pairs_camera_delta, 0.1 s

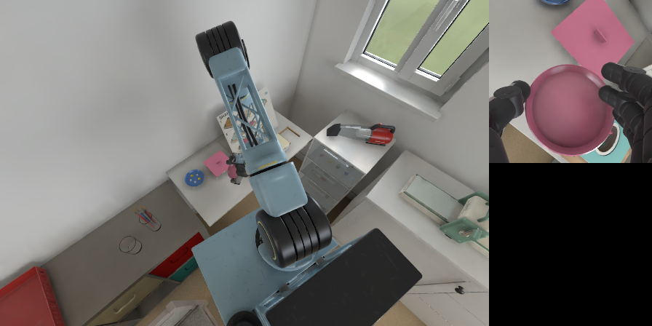R -54 36 1152, -43 18 89, 11 -96 25, 85, tips 0 -62 176, 30 45 178, 0 46 178, -30 70 178. Camera 1133, 0 -54 -84

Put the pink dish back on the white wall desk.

position x=-30 y=+33 z=-2 rotation rx=-1.0 ry=-2.2 rz=+8.6 grip=-15 thumb thumb_x=+0 thumb_y=+7 thumb_z=+0 index index_x=+0 index_y=+0 index_z=+0 middle middle_x=+0 middle_y=+1 middle_z=+0 ring ring_x=+0 ring_y=-11 ring_z=+1
